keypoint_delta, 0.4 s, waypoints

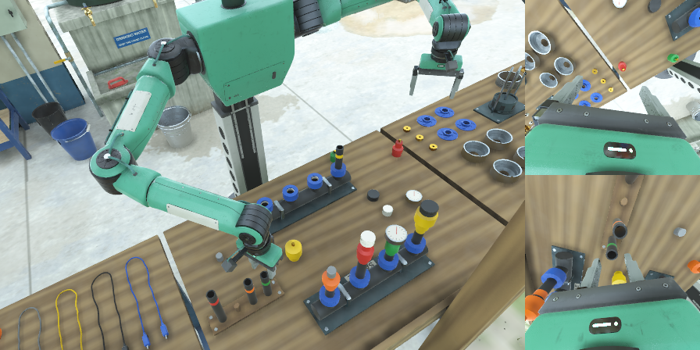R -87 835 448, 0 100 0, -82 0 57, 45. L 476 664 944, 0 100 0, -95 0 31, 108. Base. Camera 983, -8 72 69, 99 11 0

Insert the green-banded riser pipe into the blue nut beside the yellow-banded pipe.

R501545499499499498499499498 L500500500 B500500500
